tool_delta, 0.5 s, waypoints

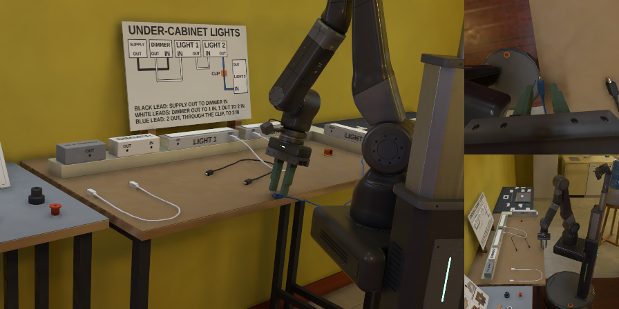R 155 459 1446, -16 98 -13, -63 0 78, 29. Base. Camera 487, 2 25 97, 100 -8 0

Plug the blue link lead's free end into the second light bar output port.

R498500511500500499500 B501500500
